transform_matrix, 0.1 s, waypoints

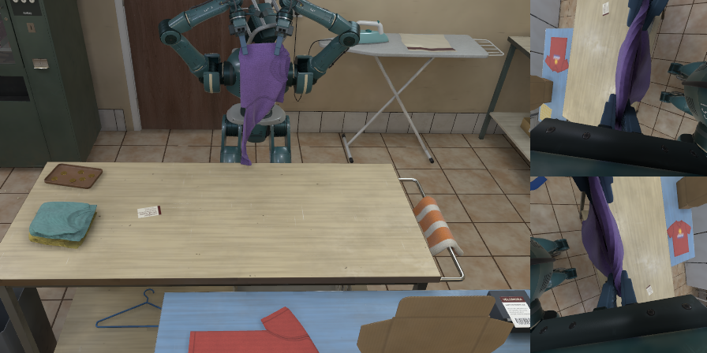R 285 -62 1314, 47 21 -86, 87 1 49, 9. L 286 65 1315, 47 -20 -86, -88 0 -48, 10. Base. Camera 2125 -69 2050, -80 5 -59, 4 100 3
right matrix: -0.111 0.874 0.474 0.285 0.979 0.013 0.205 -0.062 0.173 0.486 -0.856 1.314; gripper: 0.009
left matrix: -0.101 -0.876 0.472 0.286 -0.979 0.002 -0.205 0.065 0.178 -0.483 -0.857 1.315; gripper: 0.010
base: 0.000 0.000 0.000

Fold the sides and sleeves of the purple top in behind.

right matrix: -0.118 0.855 0.505 0.284 0.978 0.011 0.209 -0.062 0.174 0.518 -0.837 1.331; gripper: 0.006
left matrix: -0.107 -0.855 0.507 0.285 -0.979 0.001 -0.205 0.065 0.174 -0.518 -0.837 1.332; gripper: 0.008
